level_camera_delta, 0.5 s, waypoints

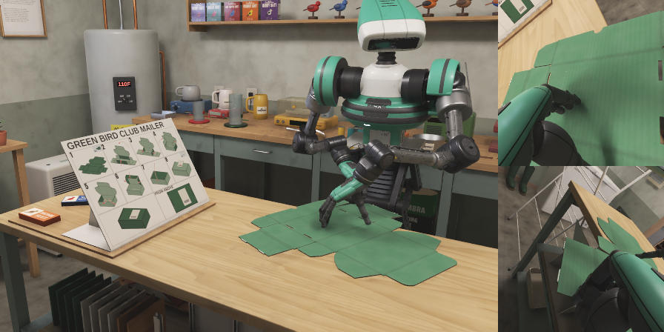R 382 522 1401, 9 97 -20, 39 -22 -89, 0, tips 21 44 80, 17 48 125, 6 44 74, -10 40 66, -22 38 60. L 279 497 1161, 13 99 -6, 94 -14 -30, 96, tips 15 12 123, 21 -106 124, 4 -107 125, -13 -107 122, -28 -104 102. Base. Camera 522, 0 28 96, 100 0 0

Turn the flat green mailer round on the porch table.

R527501474500500500500t500500500i499502501m500499500r500500500l500500500 L500502500500500499500t500500500m501501501 B500500500
